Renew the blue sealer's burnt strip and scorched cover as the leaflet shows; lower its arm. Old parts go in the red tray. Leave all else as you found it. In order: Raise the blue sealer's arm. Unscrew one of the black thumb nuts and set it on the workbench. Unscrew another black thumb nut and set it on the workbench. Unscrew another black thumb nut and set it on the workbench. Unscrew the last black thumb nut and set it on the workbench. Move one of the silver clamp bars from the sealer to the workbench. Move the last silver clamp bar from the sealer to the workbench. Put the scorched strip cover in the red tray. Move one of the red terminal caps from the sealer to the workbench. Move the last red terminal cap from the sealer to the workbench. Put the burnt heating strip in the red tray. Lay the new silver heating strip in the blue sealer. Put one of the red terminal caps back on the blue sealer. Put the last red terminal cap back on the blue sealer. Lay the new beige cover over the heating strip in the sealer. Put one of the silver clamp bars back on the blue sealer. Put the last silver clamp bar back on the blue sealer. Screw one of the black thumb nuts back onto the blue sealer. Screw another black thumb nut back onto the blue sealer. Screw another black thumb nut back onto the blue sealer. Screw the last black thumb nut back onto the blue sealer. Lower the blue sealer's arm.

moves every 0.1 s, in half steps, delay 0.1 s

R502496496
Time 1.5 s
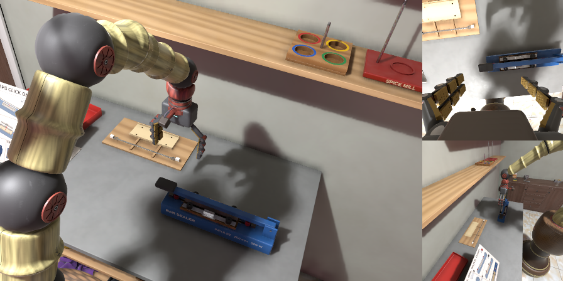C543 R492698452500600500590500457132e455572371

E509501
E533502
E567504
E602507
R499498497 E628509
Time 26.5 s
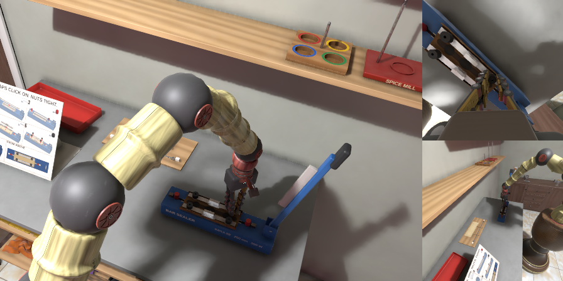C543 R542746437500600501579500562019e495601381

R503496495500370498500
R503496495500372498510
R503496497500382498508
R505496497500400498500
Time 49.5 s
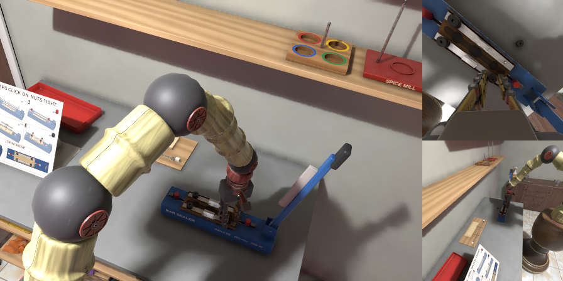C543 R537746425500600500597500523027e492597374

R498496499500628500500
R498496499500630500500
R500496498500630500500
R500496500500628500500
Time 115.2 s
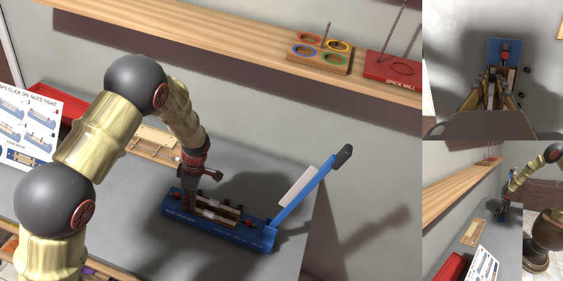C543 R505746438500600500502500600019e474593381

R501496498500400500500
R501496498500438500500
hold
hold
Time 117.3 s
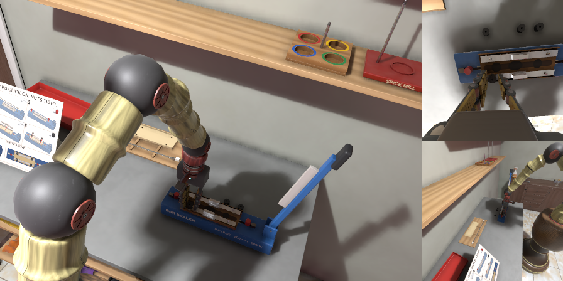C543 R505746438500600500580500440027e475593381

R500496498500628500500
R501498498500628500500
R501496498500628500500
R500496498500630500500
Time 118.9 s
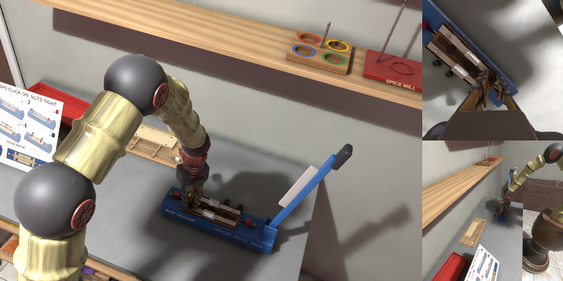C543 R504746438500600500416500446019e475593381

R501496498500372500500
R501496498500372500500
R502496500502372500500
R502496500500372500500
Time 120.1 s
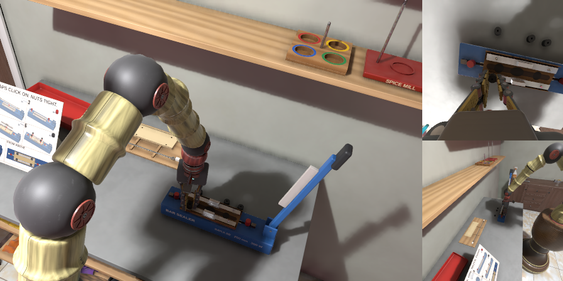C543 R505746438500600499600500499019e475593381

R501496498500370502500
R500496498500372500500
R500496498500372500500
R500496498500372500500
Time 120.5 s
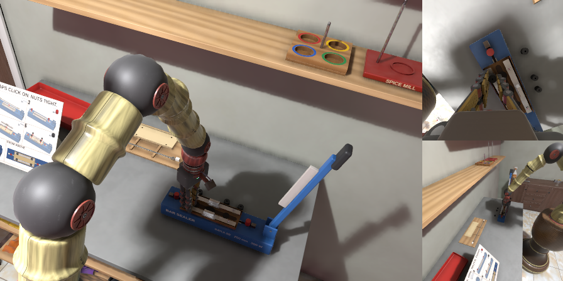C543 R505745438500600500555500584019e474593381

R501496498500370500500
R500498498500372500500
R500498498500382500500
R501496498500400500500
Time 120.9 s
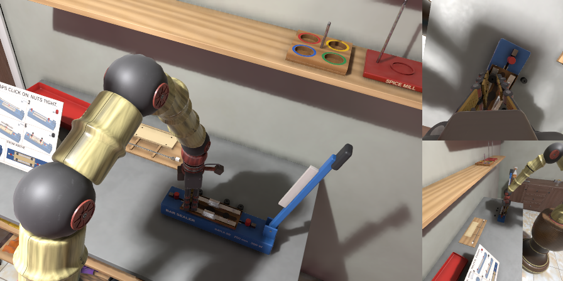C543 R505745438500600500472501596019e474593381

R501494496500438502500
R501490498
R501492498502496500500
hold
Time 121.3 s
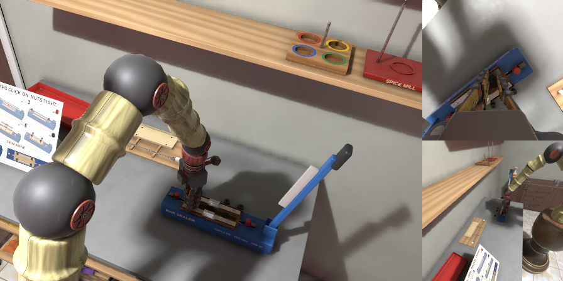C543 R505745438500600500447500585019e474593381

hold
hold
R500484498
R501472498500504500500
R507466504500522500500
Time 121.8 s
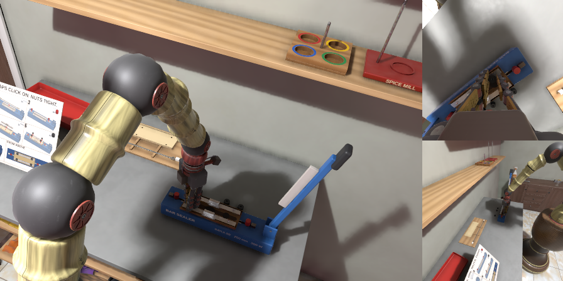C543 R505744438500600500447500585019e474592380

R513474513500548500500
R523486525500578500500
R528494530498598500500
R533496535500610500500
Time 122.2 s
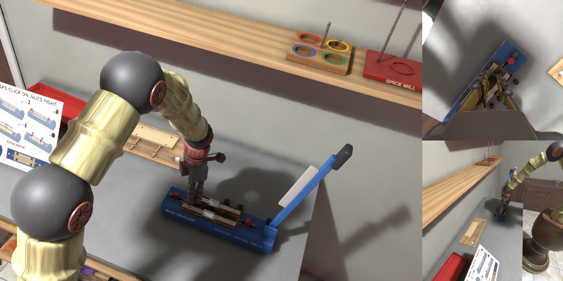C543 R508739441500600500483500599019e475592381

R533496535500612500500
R533498533502612500500
R533496533502612500500
R531496534501614498500
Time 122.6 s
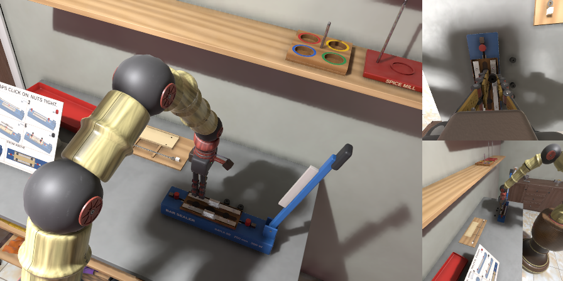C543 R514739448500600499548501588019e478595384

R531496534502614500500
R531498534500614500500
R533500535500612500500
R533512533500612500500
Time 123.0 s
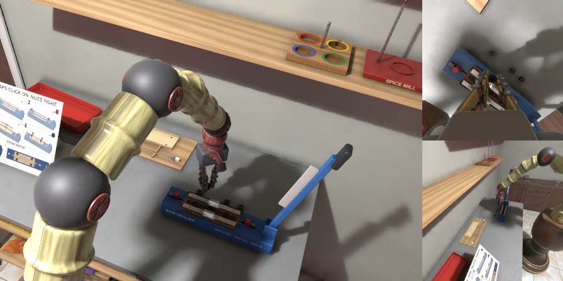C543 R520739455500600500596500527019e481599388

R530530530502606500500
R522562524502580500500
R514590515501550498500
R505600503500524498500
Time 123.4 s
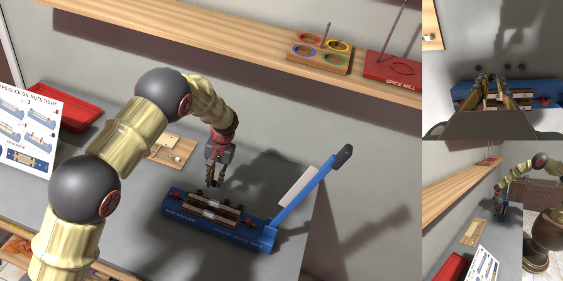C543 R526745462500600500591500459019e485607393

R500584500502510500510
R497554497502502500509
R499530496
R500510498
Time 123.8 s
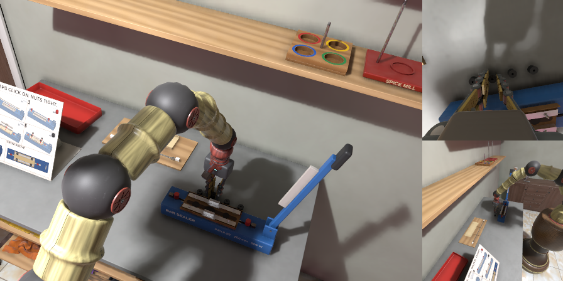C543 R527763463500600499586500449019e489619399

R500502498
hold
hold
hold
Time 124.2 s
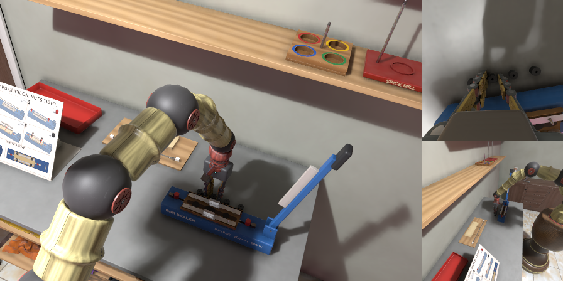C543 R527765463500600500586500449028e489620400

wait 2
R500484498
R500466498
R500436500
R499414496500504500496
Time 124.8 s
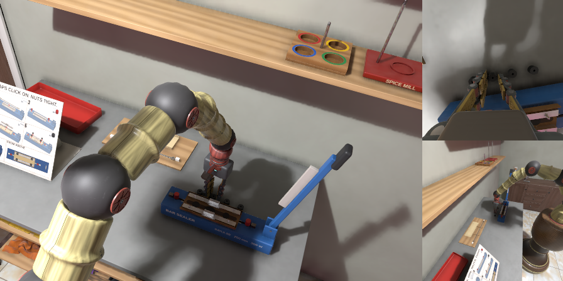C543 R527761463500600500586500449028e488618399

R500400490500518500500
R499402478500538500500
R500426465500568502500
R500454455499590502500
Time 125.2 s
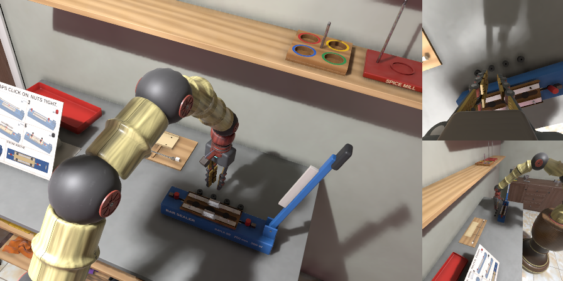C543 R526743460501600501576500435024e485606392

R500482447499604502500
R500492447498606500500
R497498445498606500500
R496496448498600500500
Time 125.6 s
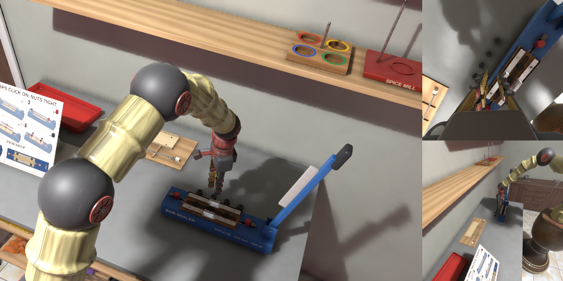C543 R526739449500600500506500400024e484598384

R499496459500580500500
R499496471500556500500
R498498484500530500500
hold
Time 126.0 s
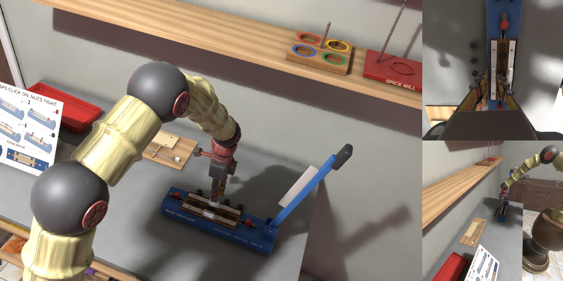C543 R526739443500600500464500407024e484596381

hold
R500496500
Re513498520
hold
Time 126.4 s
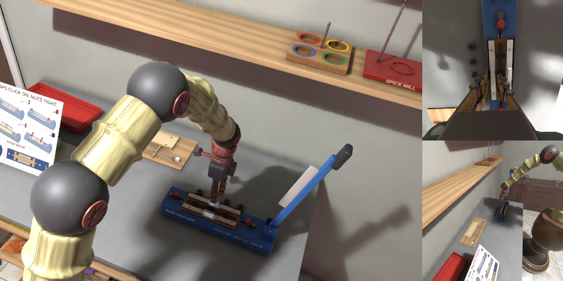C543 R526739443500600500464500407024e484595382

hold
hold
hold
hold
R500510498
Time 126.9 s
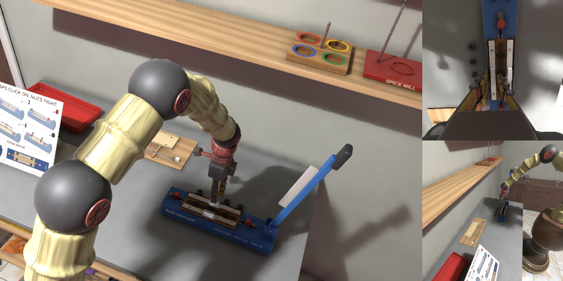C543 R526739443500600500464500407024e484595382

R498524499500500500476
R498534499
R500530498
R500518498
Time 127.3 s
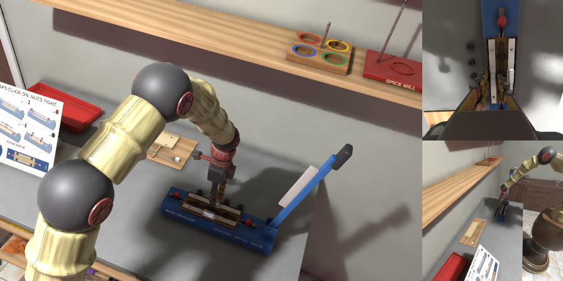C543 R526745443500600500464500407020e486598384

hold
hold
hold
hold
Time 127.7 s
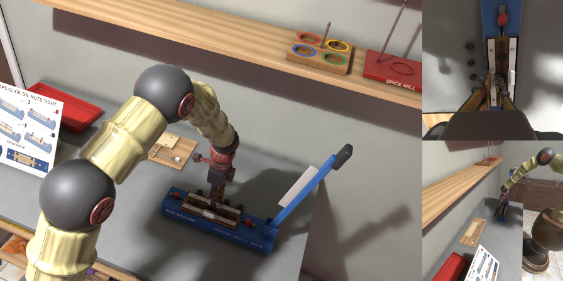C543 R526746443500600500464500407010e486599385

hold
hold
R500482498
R500466498
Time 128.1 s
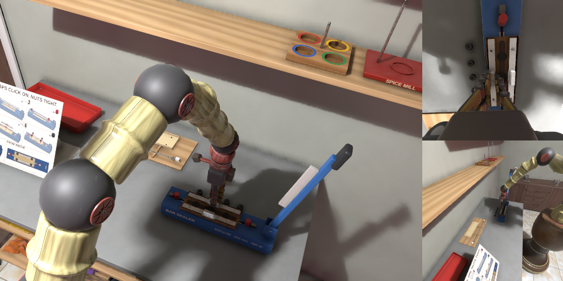C543 R526746443500600500464500407009e486599385

R503450503
R506450515
R519464547
R532484581
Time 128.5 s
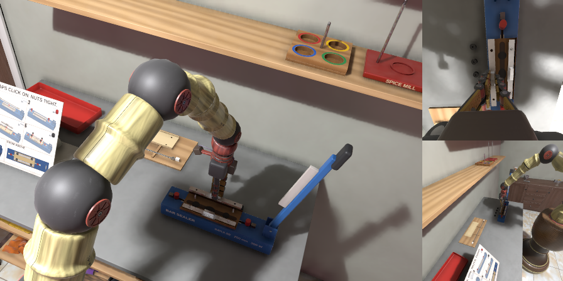C543 R527737447500600501464501407009e485596383

R544498609
R550502622
R550504622
R545516613
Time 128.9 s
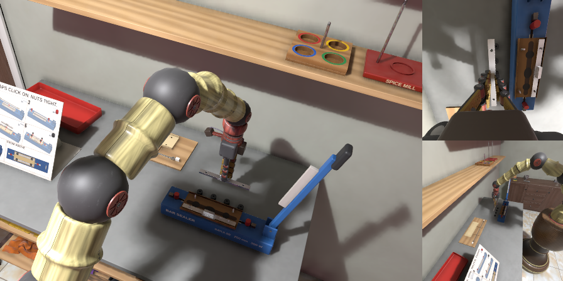C543 R535738467499600499464499407009e489606393

R535548586
R521584555
R510604524
R503596505504500499511
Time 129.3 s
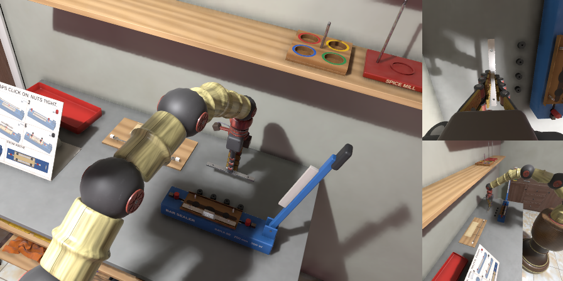C543 R542750483499600499464499407009e494625405

R500568498
R499540494
R499514496501500498500
hold
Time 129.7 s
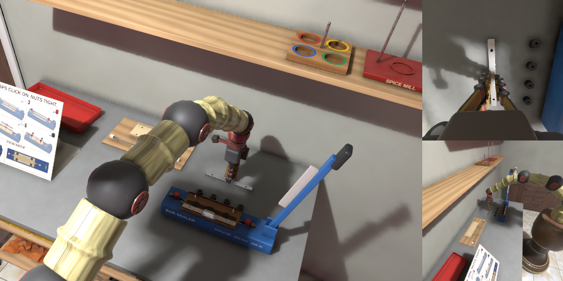C543 R542763484499600500464500407010e496636408

hold
hold
hold
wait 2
R500482498
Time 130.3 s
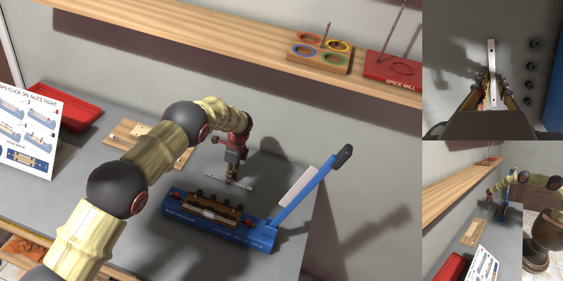C543 R542763484500600500464500407020e496636408

R500464498
R500432498
R496410493500500500504
R491400478
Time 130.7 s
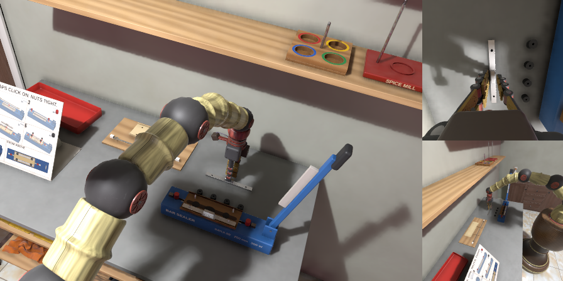C543 R542755484500600500464500407020e494628406

R483410455
R472438424
R462464402
R456488385
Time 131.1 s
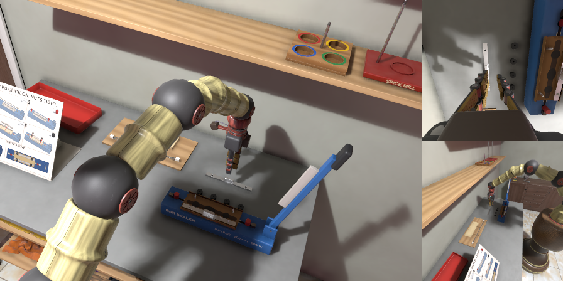C543 R539740476501600501464501407024e491615399

R456494383
R453498382
R454498384
R457496389
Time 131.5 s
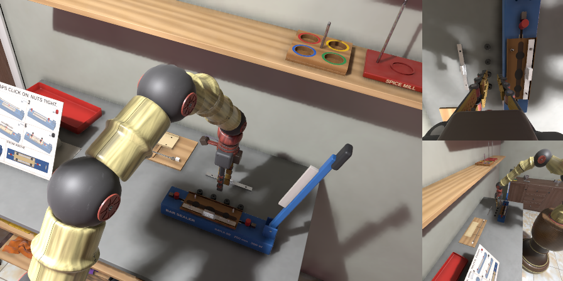C543 R529739451501600501464501407024e485597384

R462496400
R470496427
R481498453
R493498479
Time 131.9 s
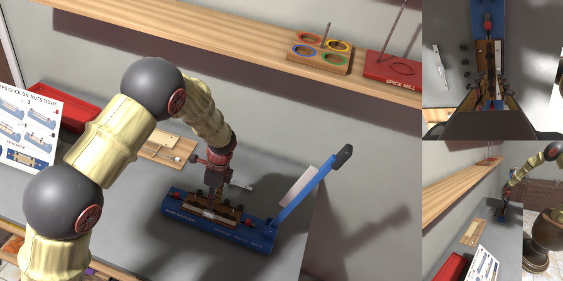C543 R522739434501600501464501407024e482591377

R498498492
hold
hold
hold
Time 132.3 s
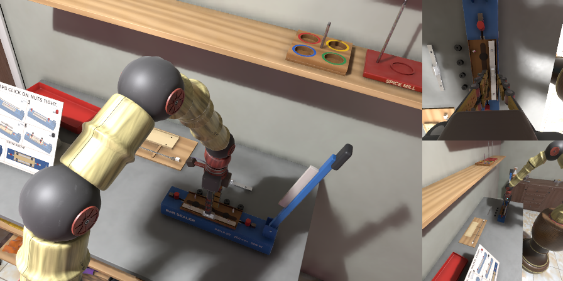C543 R521739432500600500464500407024e481590376

hold
hold
R500512498
R497524497500500500476
R497534497
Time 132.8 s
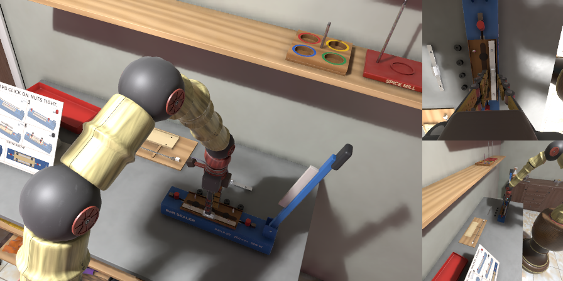C543 R521742431500600500464500407024e482592377

R500528498
R500518498
hold
R500496498
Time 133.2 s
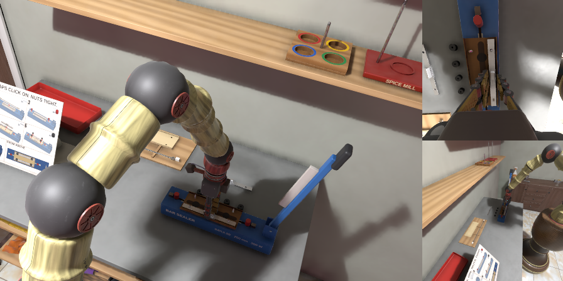C543 R521746432500600500464500407014e484594379

hold
hold
hold
hold
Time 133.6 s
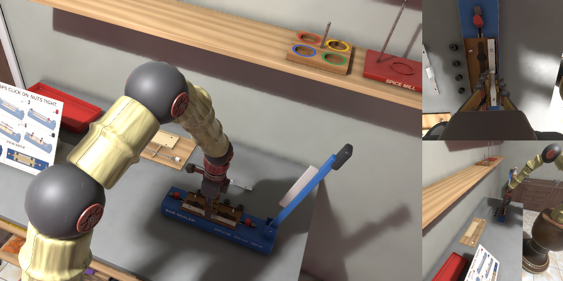C543 R521746431500600500464500407009e484594379

R500484498
R500470498
R500456502
R501454506
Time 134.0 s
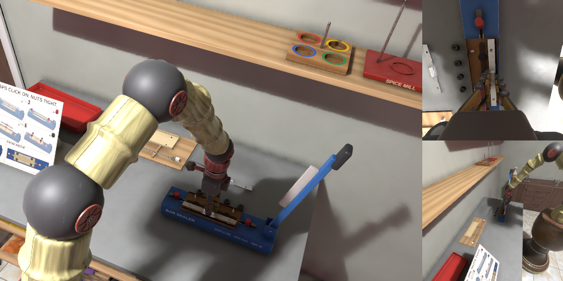C543 R521742431500600500464500407009e482592377

R511464530
R524478556
R535494586
R542498605
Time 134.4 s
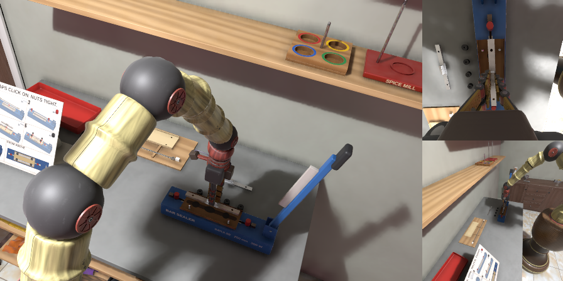C543 R525737442500600499464499407009e483594381

R545498613
R545498613
R541510603
R536532590
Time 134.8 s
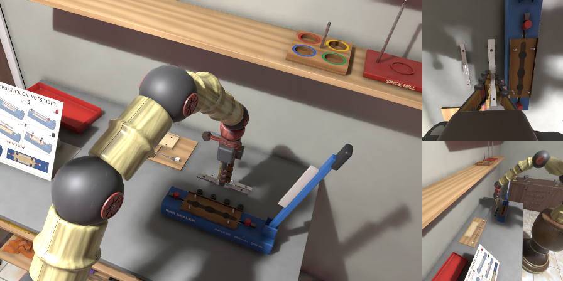C543 R534738464500600499464499407009e489607393

R525566560
R514592534
R504596509
R500582500504500499511
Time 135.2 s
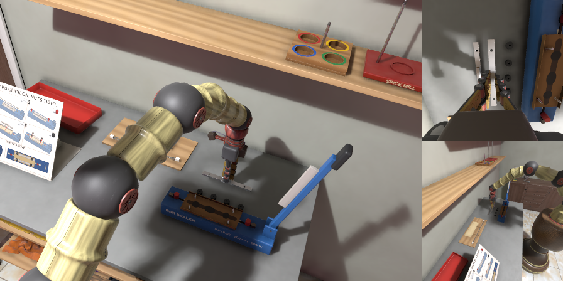C543 R538755474500600499464499407009e493622402

R499554496
R499532496
R500510498
hold
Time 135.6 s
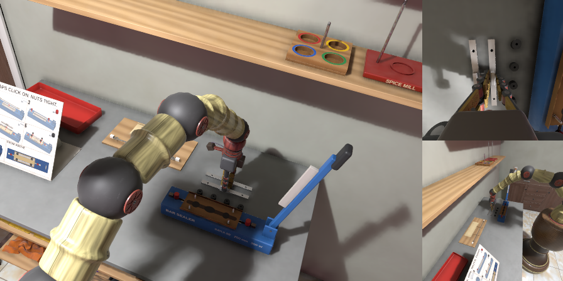C543 R538763474500600500464500407020e494628404

hold
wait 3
R500480498
R500458498
R499420496
